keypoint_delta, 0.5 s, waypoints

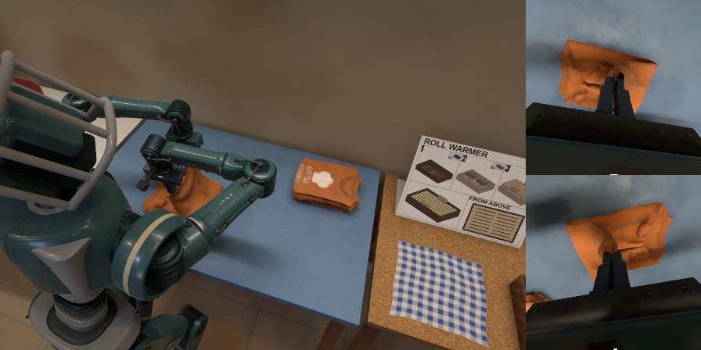R -259 855 730, 4 99 15, -96 0 27, 4. L -225 853 867, 2 100 6, 96 -1 -28, 4. Base. Camera 1808, 3 73 68, 100 -4 0

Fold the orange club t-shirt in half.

R500500500496500501505500498 L500500500496500501505500498 B498515500
